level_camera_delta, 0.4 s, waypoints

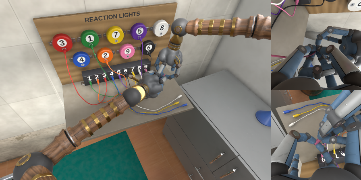R 190 661 661, -11 98 -15, -79 1 61, 7, tips 0 -13 163, 115 0 177, 0 13 163, -115 0 177. L 167 647 631, 57 34 74, -41 -67 62, 1, tips 0 10 179, 11 0 180, 0 -11 179, -11 0 180. Base. Camera 821, 3 77 64, 100 -4 0

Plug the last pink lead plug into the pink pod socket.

R499500500500500500502t500498500i501500500m500501500r499500500 L500500500500500500499t500490495i485500491m500514492r515500491 B500500500
